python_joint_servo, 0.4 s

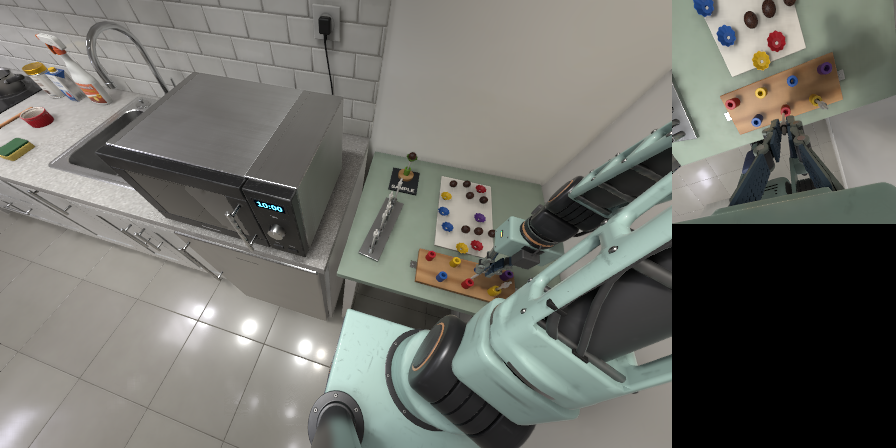R joints 22 15 -6 136 4 28 -27, 317 -152 141, 0 0 -100, -9 -100 0, 12. Torso joints 450. Camera -14 154 722, 51 15 -85, 29 -96 0
arm.servo_j([0.387, 0.269, -0.110, 2.379, 0.072, 0.494, -0.467])
arm.gripper.move(0.012)
torso.move(0.450)

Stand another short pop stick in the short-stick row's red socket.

arm.servo_j([0.389, 0.286, -0.114, 2.384, 0.066, 0.474, -0.470])
arm.gripper.move(0.008)
